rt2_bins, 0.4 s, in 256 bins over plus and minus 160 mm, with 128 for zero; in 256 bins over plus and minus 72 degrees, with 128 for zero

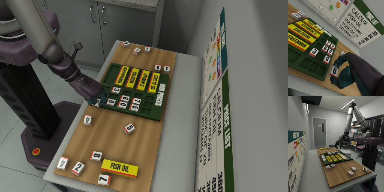R 403 -122 74, 0 -1 -100, 99 -10 0, 31, tips 15 24 124, 24 70 125, 7 71 125, -10 42 56, -22 42 51. Base. Camera 642 -515 682, -8 61 -79, 97 22 7

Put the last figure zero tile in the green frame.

0 127 144 120 128 128 133 213 128 128 128 128 128 128 128 128 128 128 128 128 128 128 128 128 128 128
